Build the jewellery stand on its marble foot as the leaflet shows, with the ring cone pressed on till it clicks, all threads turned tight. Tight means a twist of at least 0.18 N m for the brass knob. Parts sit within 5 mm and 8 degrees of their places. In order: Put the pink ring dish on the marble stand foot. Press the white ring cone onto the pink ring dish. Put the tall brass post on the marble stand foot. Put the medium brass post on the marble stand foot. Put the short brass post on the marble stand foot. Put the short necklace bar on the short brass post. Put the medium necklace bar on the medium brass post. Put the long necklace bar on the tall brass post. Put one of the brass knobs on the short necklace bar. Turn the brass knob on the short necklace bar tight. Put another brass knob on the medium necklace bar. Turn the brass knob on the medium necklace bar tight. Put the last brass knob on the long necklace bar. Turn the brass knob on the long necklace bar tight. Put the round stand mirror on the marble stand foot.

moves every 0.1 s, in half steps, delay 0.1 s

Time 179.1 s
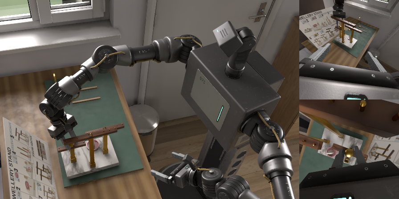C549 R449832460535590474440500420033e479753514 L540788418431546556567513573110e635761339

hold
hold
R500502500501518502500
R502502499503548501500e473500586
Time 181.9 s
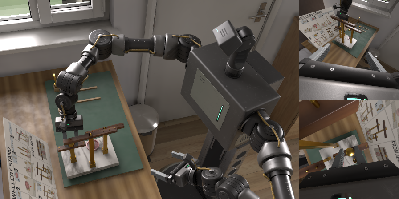C549 R448832460511590459403500474032e473759542 L540788419431546556567513573110e635761339

R505502502500406500500
R504498503500422500500
R503496501500448500500
R500496500500474500482
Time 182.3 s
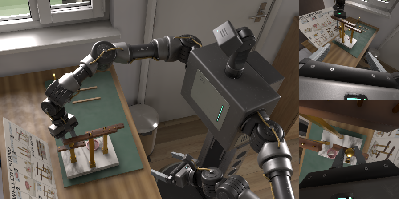C549 R449832460533590473436500423032e477753519 L540788418431546556567513573110e635761339

hold
hold
hold
R501502502500510500500e493496526
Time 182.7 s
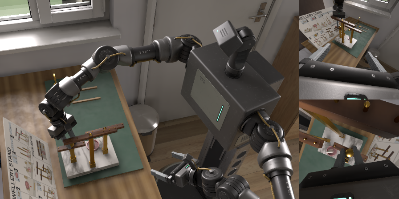C549 R449831460535590475441500419025e479752513 L540788419431546556567513573110e635761339

R501502502503528501500e482490557
R500502500502542499500
R498502501499548498500
R498502501499540498500
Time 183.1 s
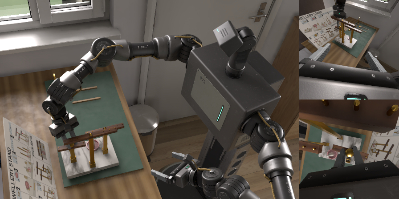C549 R449832460528591469426500433025e476751522 L540788419431546556567513573110e635761339

R500502500499522498500
R500502500
R500502500502504499500
hold
